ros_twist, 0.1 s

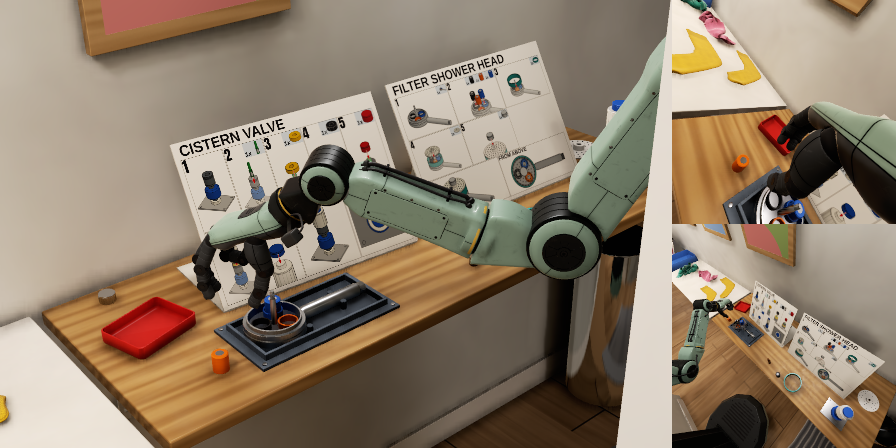R 660 362 119, 14 7 -99, 90 41 16, 52, tips 19 21 149, 31 91 150, 8 92 150, -13 49 80. Base. Camera -368 1170 908, 62 -63 -46, -73 -69 -4

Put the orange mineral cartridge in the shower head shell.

twist: {linear: {x: -0.014, y: 0.086, z: -0.098}, angular: {x: 0.05, y: 0.01, z: -0.13}}
gripper: {position: 0.052}
thumb: {thumb_x: 0.000, thumb_y: 0.000, thumb_z: 0.000}
index: {index_x: 0.000, index_y: 0.000, index_z: 0.000}
middle: {middle_x: 0.000, middle_y: 0.000, middle_z: 0.000}
ring: {ring_x: 0.000, ring_y: 0.000, ring_z: 0.000}
cmd_vel: {linear: {x: 0.000, y: 0.000}, angular: {z: 0.00}}
